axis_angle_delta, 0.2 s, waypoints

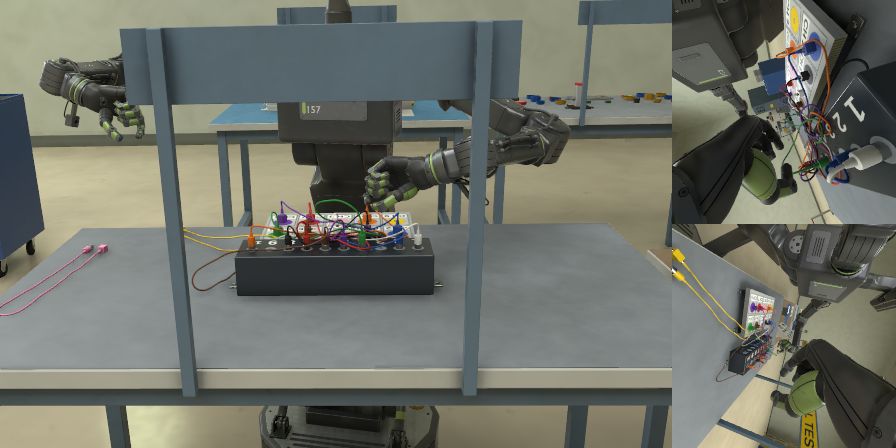R 397 -368 271, 65 57 -51, -65 76 1, 13, tips 15 27 124, 15 66 125, 6 43 74, -10 40 66, -22 39 59. L 449 148 156, 48 -76 -45, 85 53 1, 12, tips 17 -28 106, 17 -66 108, 6 -43 74, -10 -40 66, -22 -39 59. Base. Camera 1688 394 530, -92 -23 -31, -23 97 -2

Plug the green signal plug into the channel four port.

right position: -0.1 0.0 0.0; gripper: 1.3; thumb: 0.0 0.0 0.0; index: 0.0 0.0 0.0; middle: 0.0 0.0 0.0; ring: 0.0 0.0 0.0; little: 0.0 0.0 0.0
left position: -1.4 0.1 0.9; rotation: -0.79 0.24 -0.56 0.1; gripper: 1.2; thumb: 0.0 0.0 0.0; index: 0.0 0.1 0.0; middle: 0.0 0.0 0.0; ring: 0.0 0.0 -0.1; little: 0.0 -0.1 -0.1
base: 0.0 0.0 0.0
